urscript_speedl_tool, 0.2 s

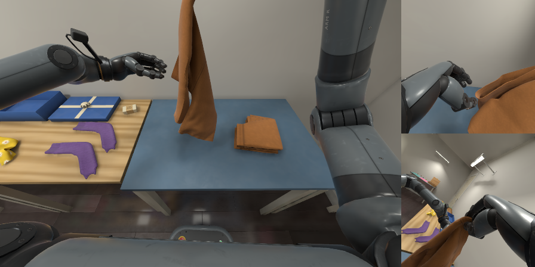R -12 16 374, -60 79 10, -78 -61 13, 0, tips 17 44 121, 24 56 125, 6 54 124, -13 49 121. L -133 202 434, 94 34 -6, -6 0 -100, 37, tips 17 -21 124, 26 -74 125, 6 -76 125, -15 -76 121. Base. Head 2 50. Camera 1300, 0 77 64, 100 0 0

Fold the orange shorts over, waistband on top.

speedl(in_tool([0.002, 0.001, -0.001, 0.00, 0.00, 0.00]), a=5) # right
rq_move(255) # right
set_thumb([0.000, 0.000, 0.000]) # right
set_index([0.000, 0.000, 0.000]) # right
set_middle([0.000, 0.000, 0.000]) # right
set_ring([0.000, 0.000, 0.000]) # right
speedl(in_tool([0.000, 0.000, 0.000, 0.00, 0.00, 0.00]), a=5) # left
rq_move(149) # left
set_thumb([0.000, 0.000, 0.000]) # left
set_index([0.000, 0.000, 0.000]) # left
set_middle([0.000, 0.005, 0.002]) # left
set_ring([0.000, 0.000, 0.000]) # left
set_base([0.000, 0.000, 0.00])
set_head([0.00, 0.00])
